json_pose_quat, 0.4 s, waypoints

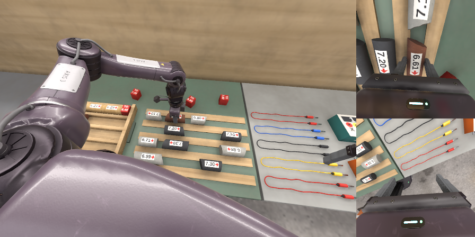R 409 -369 257, 0 0 -100, -1 -100 0, 110. L 484 220 30, 0 0 -100, 95 32 0, 47. Base. Head 26 57. Camera 119 30 653, 49 24 -84, 43 -90 0
{"right": {"position": [0.409, -0.369, 0.257], "rotation": [0.000, -1.000, 0.004, 0.000], "gripper": 0.110}, "left": {"position": [0.484, 0.220, 0.030], "rotation": [0.002, -0.582, -0.813, 0.000], "gripper": 0.047}, "base": [0.000, 0.000, 0.000], "head": [0.450, 0.994]}

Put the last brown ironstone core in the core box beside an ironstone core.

{"right": {"position": [0.408, -0.369, 0.257]}, "left": {"position": [0.479, 0.230, 0.101], "rotation": [0.001, -0.582, -0.813, 0.000], "gripper": 0.030}}
